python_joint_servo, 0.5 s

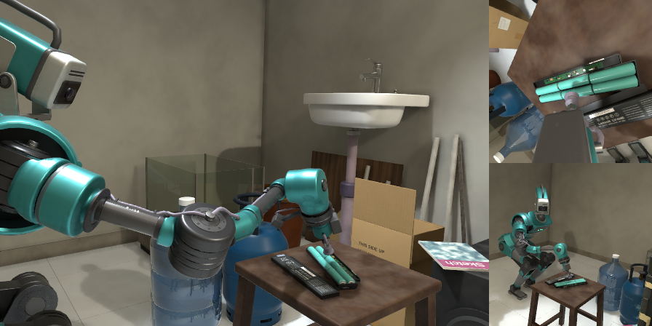R joints 112 38 -55 74 56 -76 63, 746 -300 507, 45 5 -89, -51 -80 -31, 40. Torso joints 12. Camera 79 -893 836, 58 80 -15, 81 -58 2
arm.servo_j([1.950, 0.665, -0.957, 1.288, 0.973, -1.319, 1.101])
arm.gripper.move(0.040)
torso.move(0.012)

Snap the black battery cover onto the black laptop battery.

arm.servo_j([1.997, 0.686, -0.986, 1.301, 1.124, -1.507, 0.809])
